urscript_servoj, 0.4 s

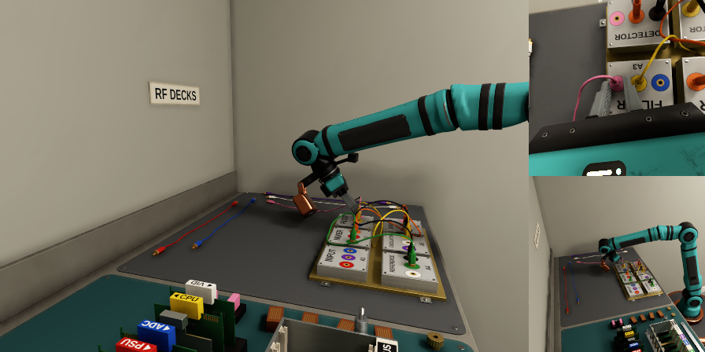R joints 17 12 94 -18 106 -28, 609 -234 56, -59 -13 -80, -20 98 -1, 21. Base. Camera 520 740 342, 35 -92 -19, -93 -35 -1
servoj([0.2944, 0.2115, 1.6472, -0.3086, 1.8522, -0.4873])
rq_move(205)
set_base([0.000, 0.000, 0.0000])

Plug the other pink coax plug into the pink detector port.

servoj([0.2776, 0.2394, 1.4900, -0.2424, 1.8682, -0.4899])
set_base([0.000, 0.000, 0.0001])
